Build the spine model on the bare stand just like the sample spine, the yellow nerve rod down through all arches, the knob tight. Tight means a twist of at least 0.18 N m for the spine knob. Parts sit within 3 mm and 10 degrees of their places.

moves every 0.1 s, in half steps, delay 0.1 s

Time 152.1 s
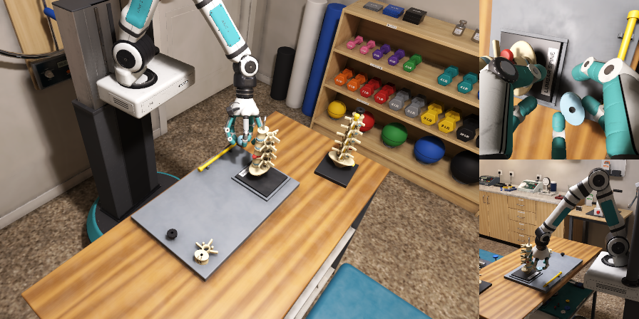C543 R515695488504591459492541591060t500463647i535489646m523531648r477531647l465488646e448565530

R484386518504506502500
R487386511506508501500m497499499r504499499
R494386501508512501500
R501386488512516501500
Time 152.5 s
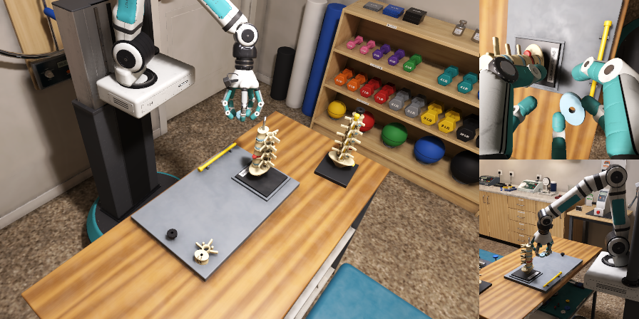C543 R512671492502592462496538592060t500463647i535489646m522530647r477531647l465488646e429560535

R514394466516522500500m496499499
R526406447520528500500r504498500
R540430427524532499500
R547452414526534497500r504498499
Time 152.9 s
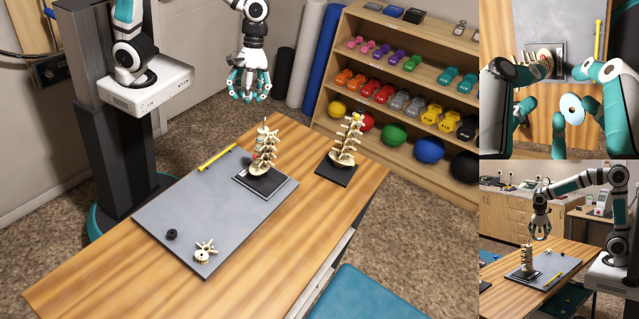C543 R516650484497597474513526596059t500463647i535489646m522530647r477530647l465488646e425559534

R550474410524534495500m496499499r505498499
R545488416519530494500
R526496449511518495500
R506498481m495499498
